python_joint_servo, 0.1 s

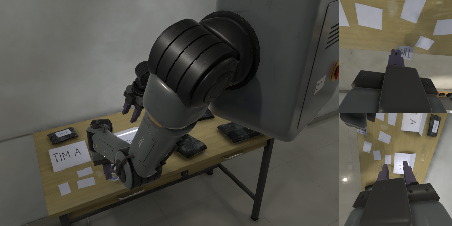R joints 24 -1 -16 87 -55 -83 -19, 575 -49 252, 40 13 -91, 92 1 40, 41. L joints 25 -2 -15 57 -26 -80 14, 536 111 69, 0 0 -100, -43 -90 0, 1. Torso joints 538. Base. Camera -205 561 797, 59 -64 -48, -74 -68 -1
right.servo_j([0.417, -0.024, -0.282, 1.519, -0.957, -1.441, -0.340])
right.gripper.move(0.041)
left.servo_j([0.431, -0.041, -0.260, 0.989, -0.445, -1.397, 0.247])
left.gripper.move(0.001)
torso.move(0.538)
base.move(0.000, 0.000, 0.000)

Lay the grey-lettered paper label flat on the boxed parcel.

right.servo_j([0.417, -0.023, -0.284, 1.519, -0.956, -1.441, -0.340])
left.servo_j([0.410, -0.060, -0.238, 1.071, -0.465, -1.474, 0.260])
left.gripper.move(0.000)
